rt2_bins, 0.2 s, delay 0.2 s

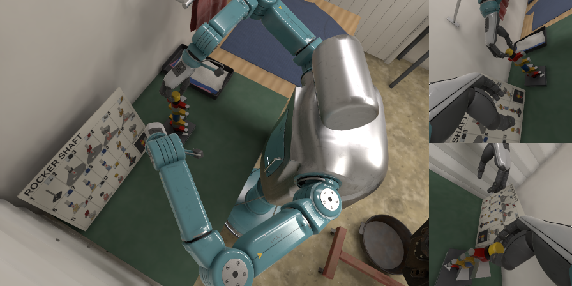R 523 -50 267, 4 -1 -100, 73 69 2, 21, tips 13 27 124, 23 63 125, 3 63 125. L 525 163 288, 12 7 -99, -52 86 0, 49, tips 15 -14 125, 21 -79 126, 5 -79 125. Base. Camera 371 461 1012, -1 -44 -90, -97 -20 11

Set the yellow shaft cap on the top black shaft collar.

0 128 128 128 128 128 128 242 128 128 128 128 128 128 128 128 128 128 128 128 128 128 128 123 128 128 128 128 128 128 128 128 128 128 128 128
